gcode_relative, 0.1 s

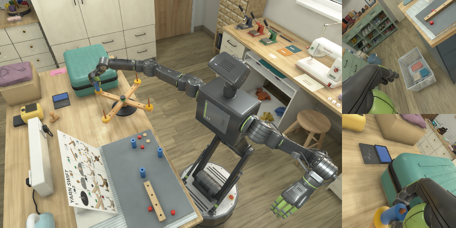R 378 -827 134, -2 -1 -100, 43 -90 0, 22, tips 14 27 124, 23 65 125, 6 64 125, -10 43 56, -22 42 51. L 200 473 206, 0 1 -100, -98 17 0, 96, tips 15 12 123, 21 -106 124, 4 -106 125, -13 -107 122, -28 -104 102. Base. Camera 814 460 1150, -46 -52 -72, -75 66 0

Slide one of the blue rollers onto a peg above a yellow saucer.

T1 G91 G1 X-0.5 Y0.0 Z-0.6 A0.0 B0.0 C0.0 S7.2
T1 M100 (thumb) -0.6 -5.3 1.9
T1 M100 (index) 0.9 2.7 1.2
T1 M100 (middle) 0.3 3.2 0.5
